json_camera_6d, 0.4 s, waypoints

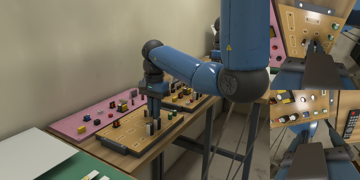R 374 -60 988, 4 94 34, 61 -29 74, 94. L 70 84 796, 4 94 34, 79 18 -59, 11. Camera 382, -4 -94 -34
{"right": {"position": [0.374, -0.060, 0.988], "rotation": [-0.788, -0.179, 0.589, 0.614, -0.285, 0.736], "gripper": 0.094}, "left": {"position": [0.070, 0.084, 0.796], "rotation": [0.614, -0.287, 0.735, 0.788, 0.178, -0.589], "gripper": 0.011}}

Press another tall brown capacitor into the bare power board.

{"right": {"position": [0.374, -0.059, 0.988], "rotation": [-0.788, -0.179, 0.589, 0.615, -0.285, 0.735], "gripper": 0.094}, "left": {"position": [0.070, 0.086, 0.796], "rotation": [0.614, -0.287, 0.736, 0.789, 0.178, -0.589], "gripper": 0.006}}
